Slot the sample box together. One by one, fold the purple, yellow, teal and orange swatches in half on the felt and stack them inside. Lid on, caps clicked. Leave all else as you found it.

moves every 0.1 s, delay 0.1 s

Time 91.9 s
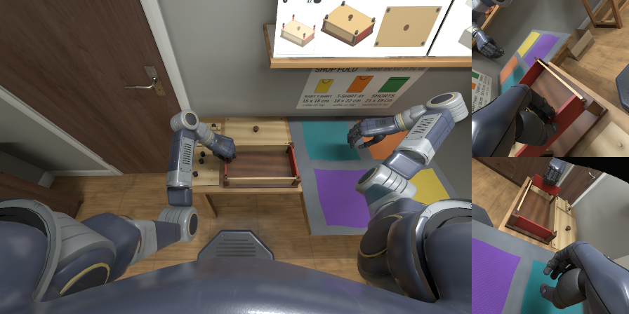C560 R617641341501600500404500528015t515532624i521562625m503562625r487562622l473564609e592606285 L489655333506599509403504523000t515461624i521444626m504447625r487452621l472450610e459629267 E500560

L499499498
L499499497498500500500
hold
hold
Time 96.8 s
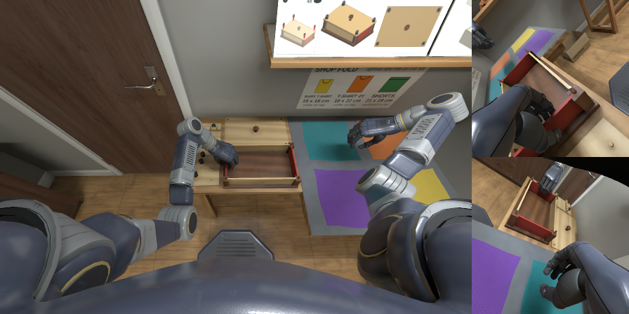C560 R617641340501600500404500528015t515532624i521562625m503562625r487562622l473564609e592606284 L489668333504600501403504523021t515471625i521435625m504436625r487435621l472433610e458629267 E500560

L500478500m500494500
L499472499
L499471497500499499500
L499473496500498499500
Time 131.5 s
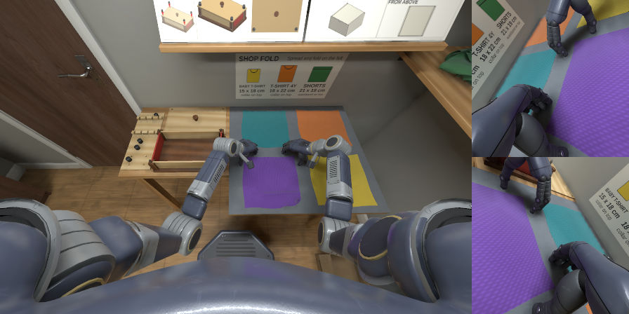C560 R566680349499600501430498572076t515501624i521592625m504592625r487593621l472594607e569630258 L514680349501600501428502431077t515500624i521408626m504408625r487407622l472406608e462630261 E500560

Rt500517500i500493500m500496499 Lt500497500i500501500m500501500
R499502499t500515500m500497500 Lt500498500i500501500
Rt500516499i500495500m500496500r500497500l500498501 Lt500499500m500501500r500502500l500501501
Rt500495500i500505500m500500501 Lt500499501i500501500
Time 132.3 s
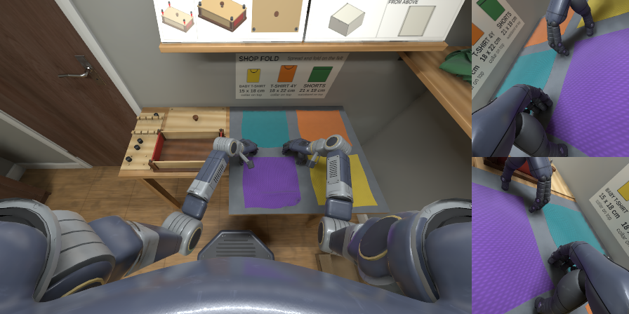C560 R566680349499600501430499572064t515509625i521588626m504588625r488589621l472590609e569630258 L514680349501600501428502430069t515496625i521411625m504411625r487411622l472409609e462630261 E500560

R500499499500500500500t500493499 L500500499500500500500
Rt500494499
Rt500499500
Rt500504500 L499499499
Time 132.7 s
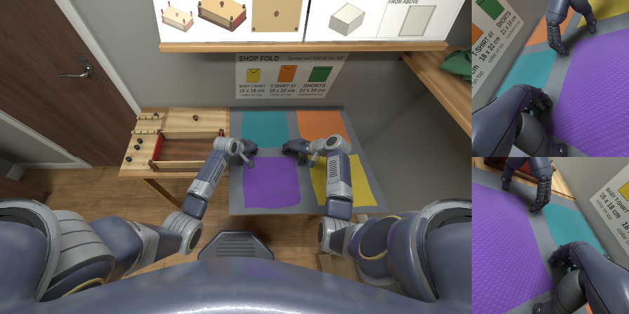C560 R566680349499600501430499572073t515501624i521588625m504589625r488589621l472590609e568630258 L514680349501600500428501430069t515495624i521411625m504411625r487411622l472409609e462630261 E500560

hold
Rt500503500r500498500l500499500 Lt500498500i500501500m500501500r500502500l500502501
Rt500510501i500495500m500496500 Lt500489500i500506500m500503500
Rt500503500i500498500m500498500 Lt501479499i500511500m500506500
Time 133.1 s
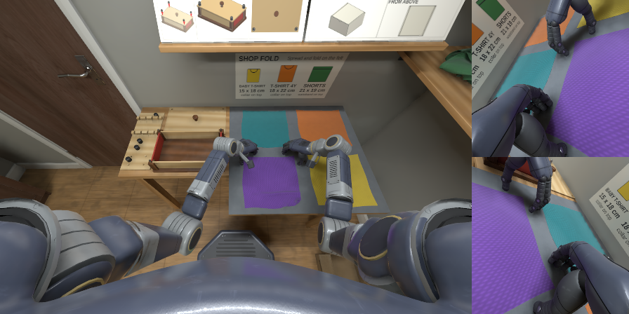C560 R566680349499600501430499572069t515504624i521588625m504589625r488589621l472590609e568630258 L514680349501600501428501430068t515494624i521412625m504411625r487411622l472409609e462630261 E500560

Rt500510500i500496500m500498500 Lt501475497i499513499m500508499
Rt500501500i500499500m500498500r500498500l500498500 Lt500505500i500499500m500502500r500503500
Rt500506500i500496500
Rt500497500i501500500 Lt499517501
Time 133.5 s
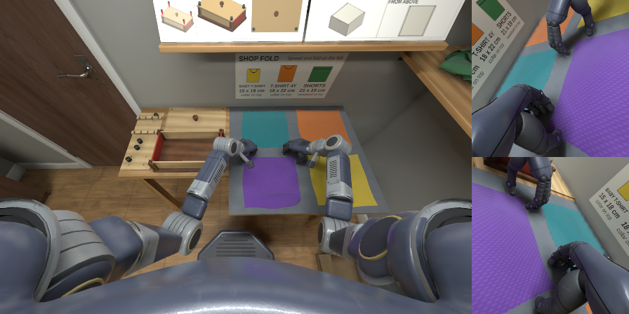C560 R566680349499600501430499572058t515512624i521584625m504586625r488587621l472589609e568630258 L514680349501600501428501430038t516474623i521423625m504418625r487413622l472411609e462630261 E500560

Lt499510500
Lt500507500
Ri500501500 Lt500505500
Rt500503500i499499500r500497500l500498500 Lt500497500i500501500m500501500r500506500l500506500
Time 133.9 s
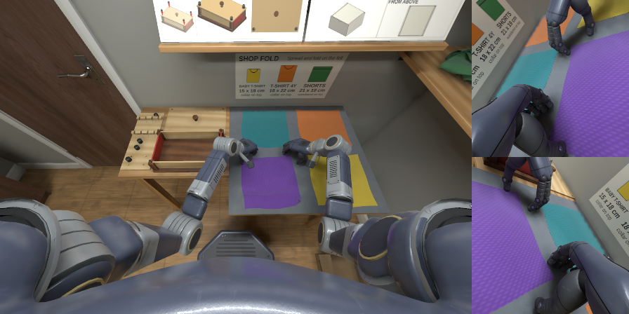C560 R566680349499600501430499572060t515510624i522584625m504584625r488585621l472587609e568630258 L514680349501600501428501430060t515492624i521416626m504416625r487415622l472411609e462630261 E500560

Rt501510500i499495500m500498500 Lt500488500i500505500m500502500l500508500
Rt500504500i500498500m500499500r500498500 Lt500498500i500501500m500501500r500503500l500503499
Rt500499500m500498500 Lt501488499i500507499m500504499r500503500l500504499
Rt500497500i500499500m500497500r500498500l500498500 Lt500500499i500501500m500502500r500499500l500499500
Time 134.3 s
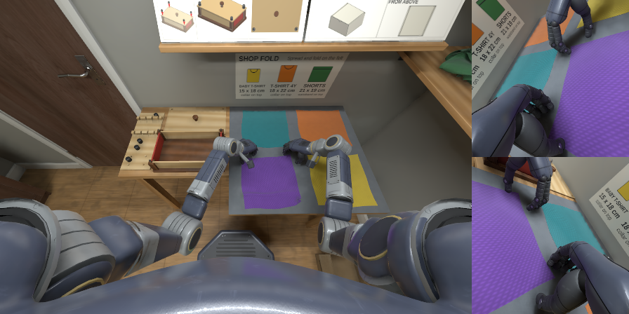C560 R566680349499600501430499572052t515515624i521581626m504583625r488583621l472585609e568630258 L514680349501600501428501430054t515487625i521419626m504418625r487420622l472418609e462630261 E500560

Rt500499500 Lt500495500i500503500m500501500r500504500l500504500
Ri500499500m499500500r500496500l500496500 Lt500501500m500501500r500500499l500500501
Rt500509499i500496499m500498499 Li500501500m500502500l500501500
Rt501520497i500490499m500495499 Lt500501500r500499500l500499500
Rt502529494i500485498m500492499
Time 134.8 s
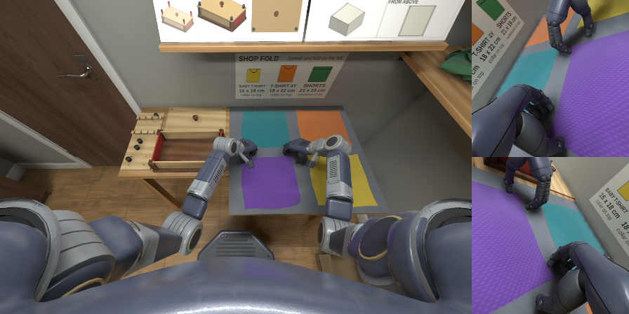C560 R566680349499600501430499572047t515517624i521579625m504580625r488579621l472581609e568630258 L514680349501600501428501430048t515484624i521422625m504421625r487422621l472420610e462630261 E500560

Rt500497501i500501501m500500501r500498500l500498500 Lt500499500i500501500m500500501r500504500l500504500
Ri500505501m500500501 Lt500491499i500505499m500502500r500505500l500505500
Lt500498500i500501500m500501500r500504500l500504500
Rt499492501 Lt501489498i500506499m500504499r500503500l500503500
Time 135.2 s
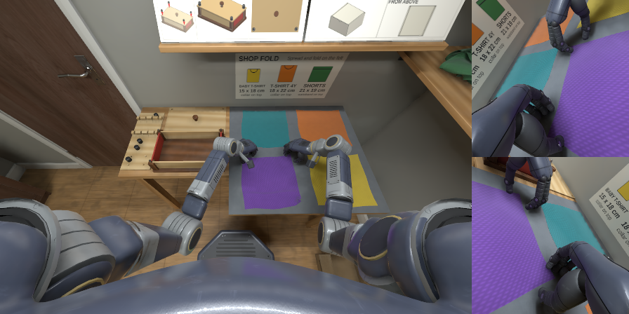C560 R566680349499600501430499572040t516522624i521576625m504577625r488577621l472579609e568630258 L514680349501600501428501430042t515481624i521425625m504422625r487425621l472423609e462630261 E500560

Rt500499500i500498500m500497500r500498500l501498500 Lt500501500i500499500m499500500r500501500l500501500
Ri500498500 Lt500493500i500504500m500502500r500502500l500502500
Rt500503500m500499500r500494500l500494500 Lt499502502i500500501m500502501r500501500l501500500
Rt501514498i500494499m500497499r500494500 Lt500497500i500502500m500501500r500502500l500502500
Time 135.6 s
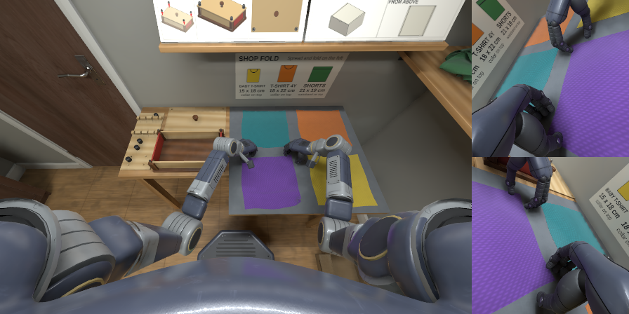C560 R566680349499600501430499572041t515518624i521575625m504575625r488576621l473577609e568630258 L514680349501600501428501430036t515476624i521427625m504424625r487427621l472425609e462630261 E500560

Rt502524494i500489497m500495498l500495500 Lt501485496i500508498m500505499r500504500l500504500
Rt502526492i500486497m500493498r500497500l500497500 Lt500503500i500501500m500503500r500499500l500499500
Rt501512497i500493499r500501500l501500500 Lt500503500m500500501r500503500l500503500
Rt498484504i500506502m500500501r500501500l500501500 Lt500501501i500500501m500501500r500503500l500503500
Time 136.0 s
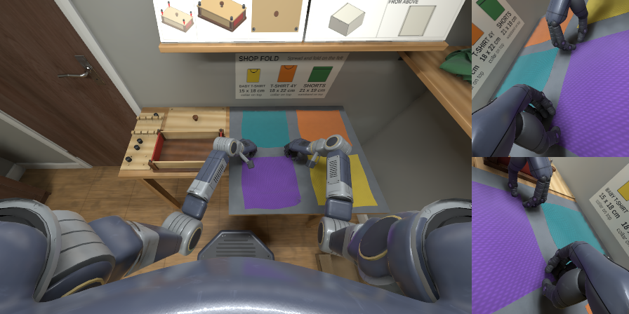C560 R566680349499600501430499572008t517543619i521563623m504569624r488570621l472571609e568630258 L514680349501600501428501430027t516471623i521431625m504428625r487429621l473427609e462630261 E500560

Rt498481506i500507503m500500502r500499500l500499500 Lt500503501i500499500m500501500r500503500l500503500
Ri500505502 Lt500492499i500505499m500504499r500502500l500503500
Lt499502501i500501500m500502500r500499500l500499500
Lt500494499i500503500r500502500l500502500
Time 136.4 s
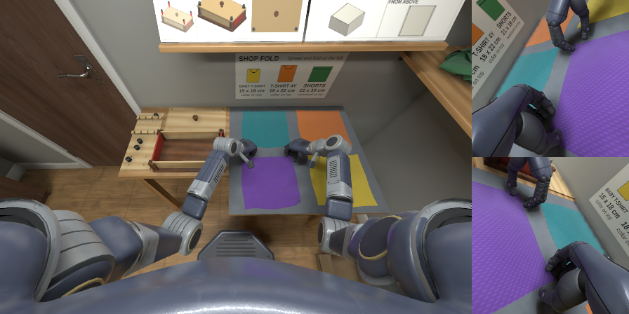C560 R566680349499600501430499572028t515526624i521569626m504569625r488569621l472571609e568630258 L514680349501600501428502430026t515471624i521432625m504430625r487432621l472431609e462630261 E500560

Lt501485496i500508499m500504499r500503500l500502500
Lt500504500i500500501m500502500r500499500l500499500
hold
Lt499512503i500495501
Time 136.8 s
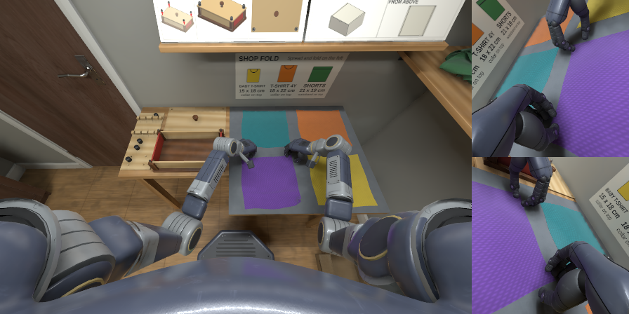C560 R566680349499600501430499572028t515525624i521568626m504568625r488569621l472571609e568630258 L514680349501600501428502430017t516466622i521435625m504432625r487433621l472431609e462630261 E500560

hold
Li500498500
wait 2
L498500499
Lt500502500
hold
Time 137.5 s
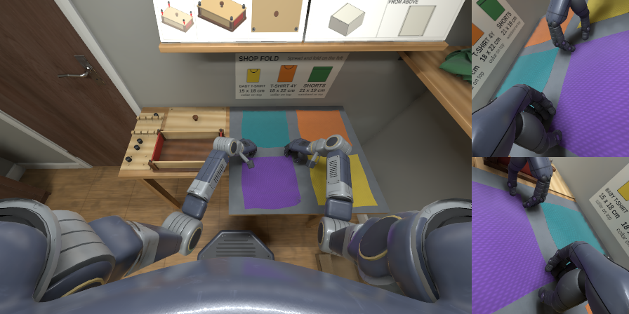C560 R566680349499600501430499572028t515525624i521568626m504568625r488569621l472571609e568630258 L514680349501600501428501430027t515474624i521431626m504432625r487431622l472429609e462630261 E500560

hold
R499500499501500501500 L499501499501500499500
R499501499502500502500 L499501498503500498500t500502500
R499501499503500503500 L499502498503500497500
R499502499503500503500 L499503499502500497500
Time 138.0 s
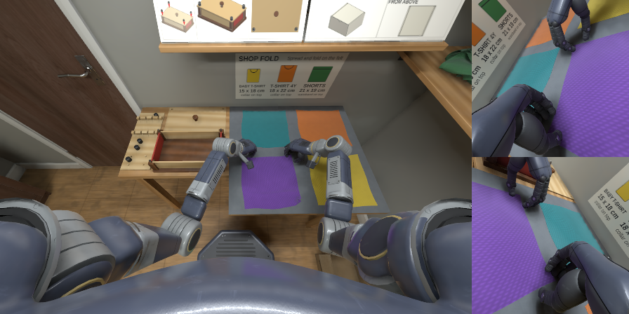C560 R566680349498600503430497572028t515525624i521568626m504568625r488569621l472571609e568631258 L513680349503600503428504430027t515474624i521431626m504432625r487431622l472429609e461631260 E500560

Rt500501500
R499503499 Lt500502501
hold
L499503499501500500500
hold
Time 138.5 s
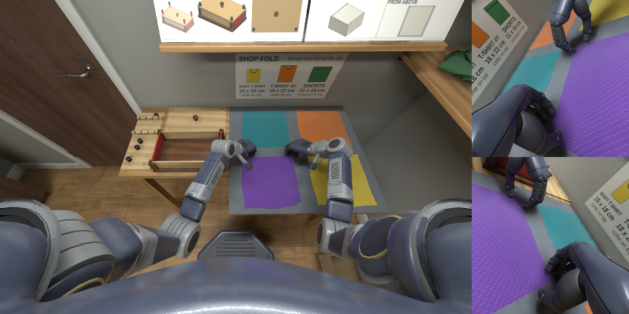C560 R566680350495600505431493572029t516525624i521568626m504568625r488569621l472571609e568631258 L514680349505600504428507431028t515475624i521431626m504432625r487431622l472429609e460631260 E500560

hold
Rt499503501i500498500m500498500r500498500l500498500 Lt499501500i500501500r500503500l500503500
Rt500506499i500496499m500498499 Lt500494499i500504499m500501500r500506500l500506500
Rt501516496i500491498m500495499 Lt501486497i500508498m500503499
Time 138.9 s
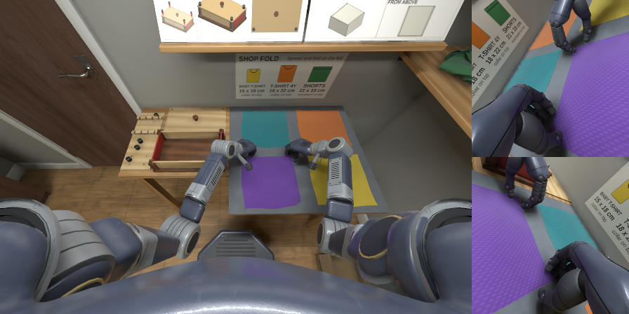C560 R566680350495600505431493572027t516525625i521567626m504567625r488568621l472570609e568631258 L514680349505600505428507431028t515474624i521432626m504432625r487433622l472431609e460631260 E500560

Rt499502500i500499500m500499500 Lt502478494i500511497m500505499
Ri500502501 Lt502480494i500509498m500505499r500502500l500502500
Rt499492502 Lt499509502i500495501m500499501r500496500l500496500
Rt498491502
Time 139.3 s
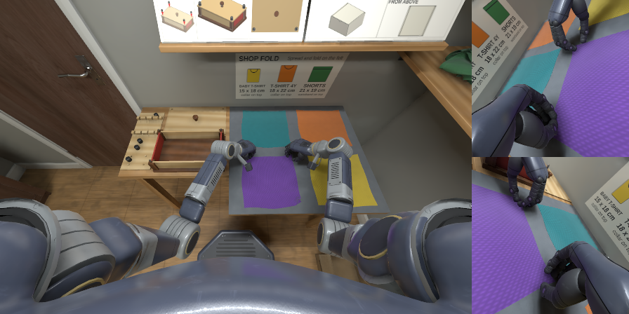C560 R566680350495600505431493572017t516533623i521565625m504566625r488567621l472569609e568631257 L513681349505600505428507431000t517455619i521442623m504437624r487437622l472436609e460631259 E500560

Rt498491502 Li500491503m500496502
Rt499494501i500499499r500497500l500496500 Lt499507502i500496501m500499500r500502500l500502500
Rt500501500i500496499m500499500r500493500l500493500 Lt500499501i500502500m500502500r500506500l500506500
Rt500508498i500493498m500497499 Lt501492498i500507498m500504498
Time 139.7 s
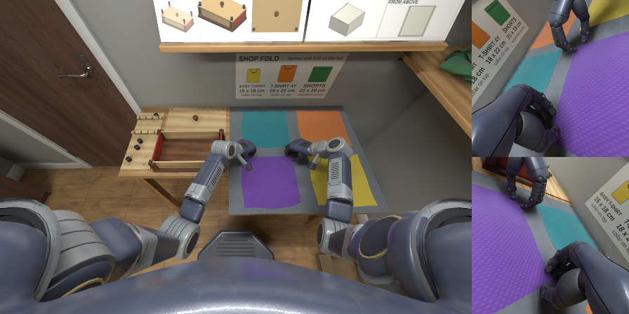C560 R566680350495600505431493572019t516531624i521565625m504566625r488565621l472567609e568631257 L514680349505600506428508431019t515467623i521433626m504434625r487434622l472433609e460631259 E500560

Rt501518494i500489497m500494498 Lt502482494i499511497m500506498
Rt503529488i499485495m500492497r500502500l500502500 Lt503473488i499515495m500508497r500502500
Rt503524489i499487496m500493498r500499500l500499500 Lt502480491l500501500
Rt501509496i500493498m500496499r500497500l500497500 Lt500494498i500505498m500503499r500502500l500502500
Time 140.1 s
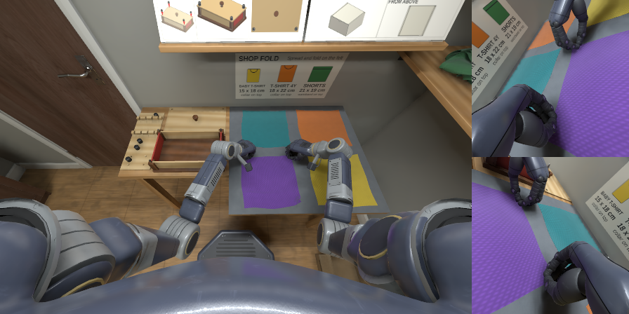C560 R566681349495600505431493572000t516548618i521556623m504559623r488561621l472563609e568631257 L513681349505600505428507431000t516451618i520442623m504441623r487440622l472437609e460631259 E500560

Rt499484506i501504502m500502502r500499500l501500500 Lt499517507i501497502m500498503r500499500l500499500
Rt500491505i500502501r500497500l501497500 Lt500510505i500498501m500497502r500502500l500502500
Rt500486505i500504502m500503502r500502500l500502500 Lt501499501i500503500m500500501r500503500l500503500
Ri500504502 Lt499509503i500498502m500499501r500499500l500499500
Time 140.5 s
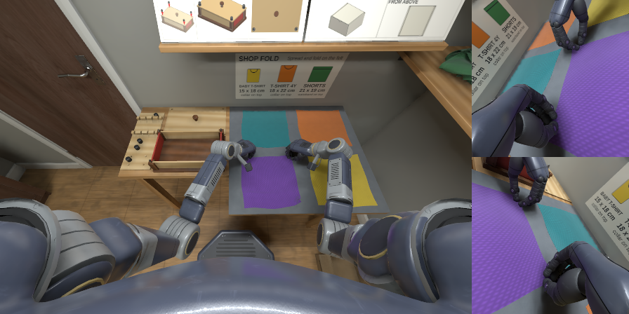C560 R566680349495600505431493572002t515541622i521558624m504559624r488559621l473561609e568631257 L513680349505600505428507431003t516459622i521441624m504440625r487441622l472439609e460631259 E500560

Rt500490503m500501501 Lt499511503i500499501
Rt500490503 Lt499512503i500497501
Rt499490503 Lt499510502
Rt499490502i500500499 Lt499509501
Rt499490502i500499499
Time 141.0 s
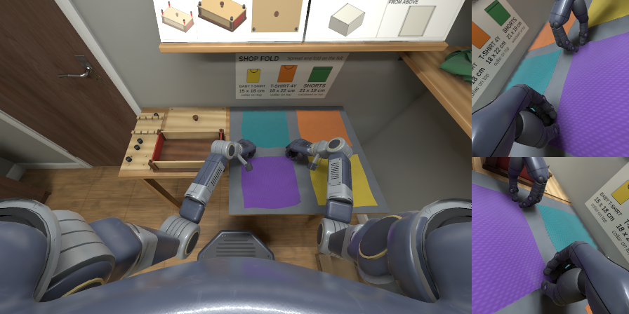C560 R566680350495600505431493572009t515537624i521561626m504561625r488561621l472563609e568631257 L514680349505600506428508431008t515463624i521440625m504440625r487439622l472437609e460631259 E500560

R500500498t499489502 L499500498t499508502
R500496498 L499496498t499508502
R500491498t500483501i500508500m500508500r500508500l500508500 L499489498t500516501i500492500m500491500r500492500l500492500
R500484499t500483499i500516500m500514500r500513500l499516500 L499481499t500521499i500483500m500487500r500484500l500485500
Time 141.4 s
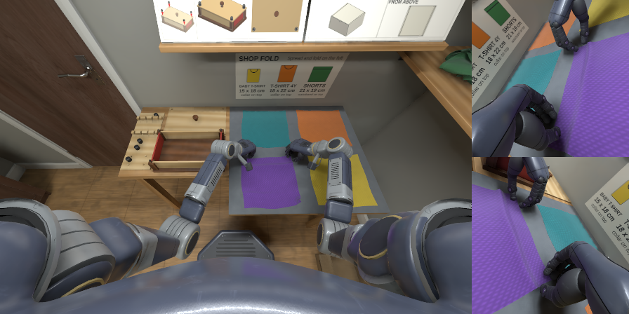C560 R566679349495600505431493572016t515529625i521560625m504561625r488561621l472563609e568631257 L513680349505600505428507431015t515470625i521439625m504440625r487439622l472437609e460631259 E500560

R499481498t501482499i500522501m500519500r500519501l500521500 L499480497500499500500t501520499i500478500m500481500r500478500l498478500
R499483496500501500500t500481499i500526500m500522500r500523501l499521499 L499483495500497500500t500521499i500474500m500479500r500474500l499478498
R498488493500503500500t500478499i500527500m500525500r500529500l500520496 L500489492499495500500t500521500i500473500m500475501r501481501l500479496
R498492491499505499500t500481499i500523498m500524500r500521500l501517494 L500494490499493500500t500519499i500477499m500473500r500479500l502484494
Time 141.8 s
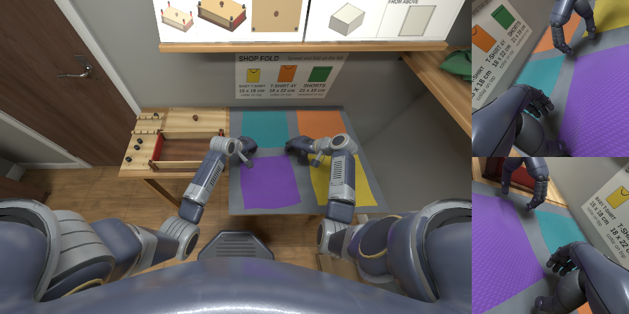C560 R566673348495600505431493572058t515509625i521583626m504580626r488580622l471584609e568631256 L513672348505600505430507429059t515493625i521417626m504421626r487417622l471415610e460631258 E500560

R498495490499507499500t500486498m500518499r500514499 L499497488499492500500t500512498m500481499l502490495
R497497488499508500500r500508499 L499497487499491500500r500490499l500493496
R497498487499508500500r500506499 L499498487499491500500r500495499l499495498
R497498488499507499500 L499498487499491501500
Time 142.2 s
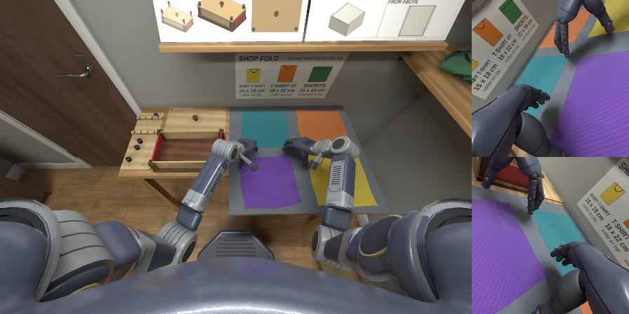C560 R565670344496600504438494579096t515489623i521605624m504605625r488603622l472601604e563633251 L513670343504600504439506421096t515511623i521396625m504394625r487396622l473399603e458632254 E500560

R498498488499507499500 L499499487499491501500l500499500
R498498488499508499500 L499499487500492500500
R497498487499508499500 L499499487499492500500
R496498487499507500500 L499498487499491500500
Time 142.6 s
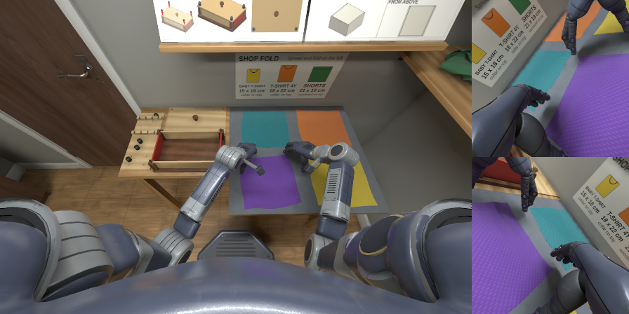C560 R564670339497600503448496585096t515488623i521605624m504606625r488607621l472601603e557634246 L513670338503600504450505414096t515512623i521396625m504394625r488393621l472395602e455633250 E500560

R497498487500507500500 L499498487499491501500
R498499487499507499500 L500498487499492501500
R498499487499508499500 L500498487499492500500
R497498488499508500500 L499499487499491500500
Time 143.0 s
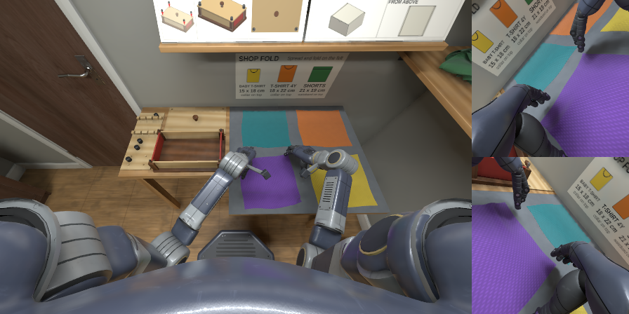C560 R563669334498600502458497591096t515488623i521606624m504606625r488607621l472601603e551634240 L513669332502600502462503408096t515512623i521396625m504394625r488393621l472396602e453634247 E500560

R497498488499507500500 L499499487499491501500
R497498487499507499500 L499498487499491501500
R498498487499508499500 L500498487499492500500
R498498487499508499500 L499499487499492500500
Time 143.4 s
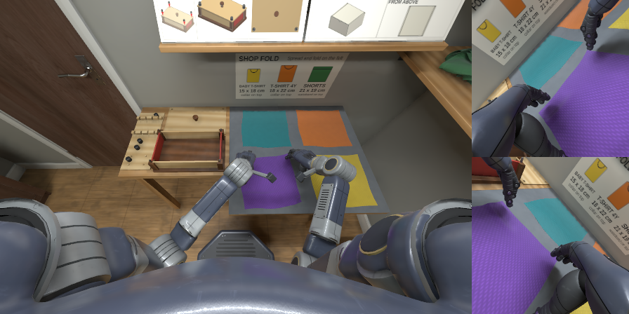C560 R562669329499600501468499595096t515488623i521606624m504606625r488607621l472601603e545633235 L513669327501600501475502403096t515512623i521396625m504394625r488393621l472396602e451634246 E500560

R497500488499507500500 L499500487499491501500
R497502490500506500500 L499501489499491501500
R499506492500505499500 L500505491500493500500
R499512495 L499511494
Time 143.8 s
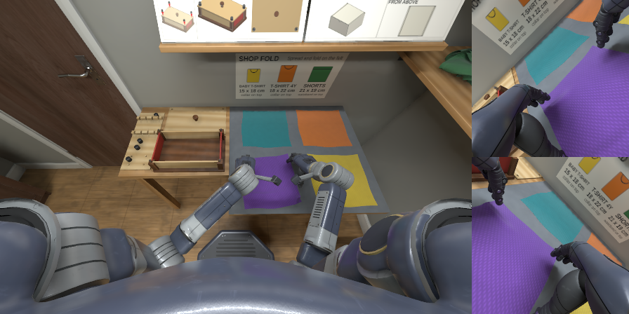C560 R562669324500600500479499598096t515488623i521606624m504606625r488607621l472601603e539632230 L513669322500600500488500401096t515512623i521396625m504394625r488393621l472396602e450634245 E500560

R499515498 L500515496
R499513499 L500514498
R499510499 L500511499
R500506499 L499507499
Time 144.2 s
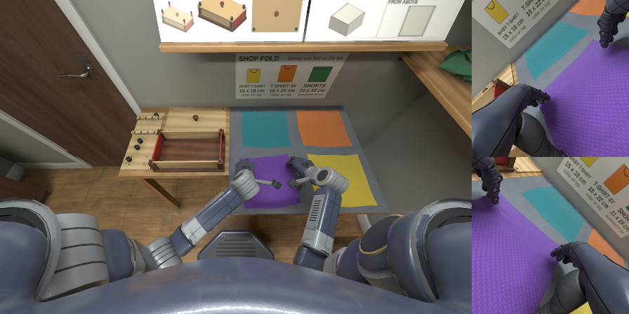C560 R561674323500600500481500598096t515488623i521606624m504606625r488607621l472601603e538631228 L513674320501600500491500400096t515512623i521396625m504394625r488393621l472396602e449634244 E500560

R500504499 L499505499
R500505499 L500505499
R499507499 L500506499
R499507499 L500507499
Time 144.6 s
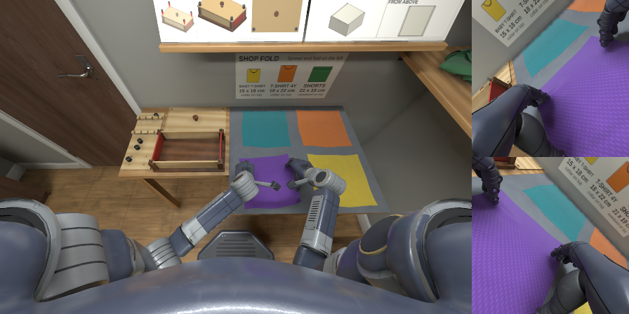C560 R562677323500600500481500598096t515488623i521606624m504606625r488607621l472601603e537631228 L512677320500600500491500400096t515512623i521396625m504394625r488393621l472396602e448634244 E500560

R500506499 L499507499
R500505499 L499505500
L500503500
R499501499
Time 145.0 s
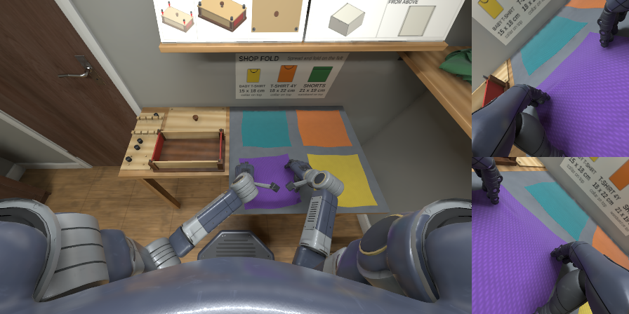C560 R562680323500600500481500598096t515488623i521606624m504606625r488607621l472601603e537631228 L512680320500600500490500400096t515512623i521396625m504394625r488393621l472396602e448634244 E500560

hold
Rm500500501
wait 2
Rm500501500 Lm501499500
Lm501499501
hold
Lm501498501
Rm501501500
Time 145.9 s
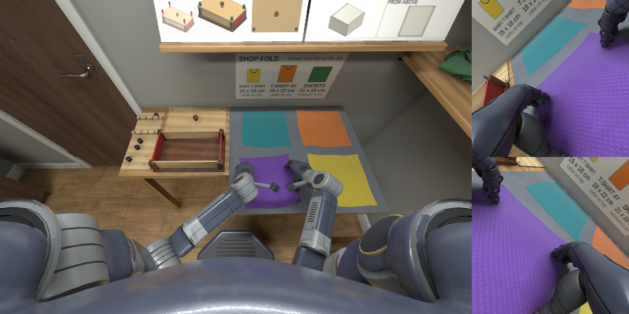C560 R561680323500600501481499598096t515488623i521606624m504606625r488607621l472601603e537631228 L513680321501600501491501400096t515512623i521396625m504394626r488393621l472396602e448634244 E500560

Rt500503501i500497501m501497500r500497500l500498501 Lt500497501i500502501m501502500r500502500l500503501
Rm501496500r500496500l500498502 Lm501503500r500504500
Rt500504501i500496501m501498500r500499500l500499501 Lt500496501i500501500m501501499r500501500l500499500
Rt500505501i500497501m500499500r500494500l500499501 Lt500497501i500502500m500505500r500504500l500501501
Rt500509502i500495501m500498501r500494500l500498501 Lt500496501i500501500m500501500r500505500l500503502
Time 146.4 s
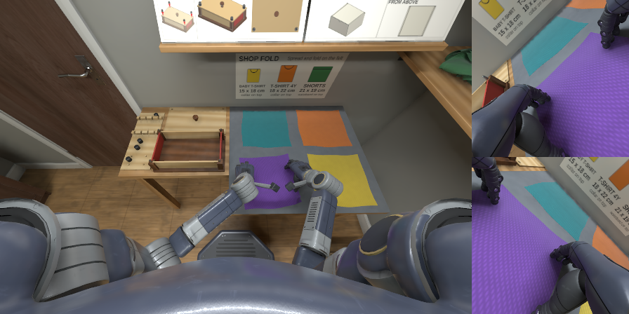C560 R561680323500600501481499598096t515491624i521602625m504605625r488604621l472600605e537631228 L513680321501600501491501400096t515509624i521398625m504395625r488396622l472397603e448634244 E500560

Rt500514503i500493502m500496501 Lt500485503i500506502m500504501r500506500l500505503
Rt500515502i500492501m500495501r500497500l500498501 Lt501476503i500510503m500506501
Rt501523502i500489502m500492501 Lt501465501i500517503m500510501
R500501500t502534499i499484502m500490501 Lt502464498i500518502m500510501
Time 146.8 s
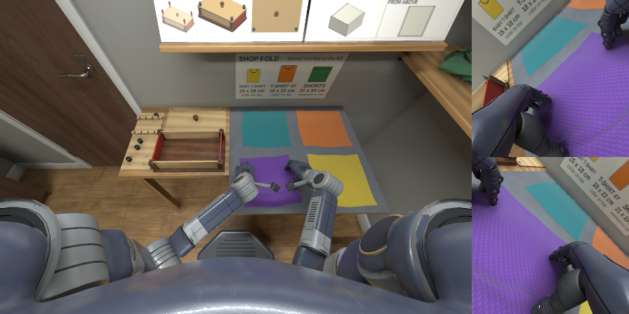C560 R561680323500600500481500598082t515502626i521595627m504602626r488597621l472598606e537631228 L513680321501600501490501400081t514497626i521404627m504399626r488402622l472401605e448634245 E500560

Rt502530498i499486501r500499500 Lt502470496i500514500m500507500r500501500l501501501
Rt502526496i500488500m500493500r500498500l500499501 Lt502476494i500514498m500511500r500504500l501503502
Rt502523491i500477494m500480497r500494500l500495502 Lt501486493i500518495m500517498r500512500l501511503
Rt500509495i500483496m500484498r500486500l500487503 L499503498499500501500t500501498i500513496m500513498r500520500l500518503
